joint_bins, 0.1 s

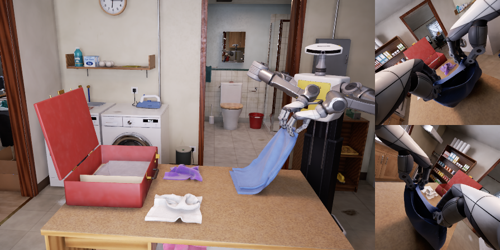R joints 106 19 -93 112 56 -100 134, 588 128 320, 28 -3 -96, 92 -27 28, 2, tips 18 48 131, 18 67 136, 6 65 136, -12 59 132. L joints 55 69 -41 110 98 -51 -8, 661 213 318, 10 -26 -96, -53 80 -27, 0, tips 19 -53 130, 26 -65 136, 7 -64 136, -11 -57 132. Torso joints 767. Base. Camera 1931 929 729, -62 -74 -27, -77 64 1

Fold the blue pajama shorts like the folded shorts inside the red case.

128 128 128 128 128 128 128 0 128 128 128 128 128 128 128 128 128 128 128 128 128 128 128 128 129 128 128 0 128 128 128 128 128 128 128 128 128 128 128 128 134 128 128 128
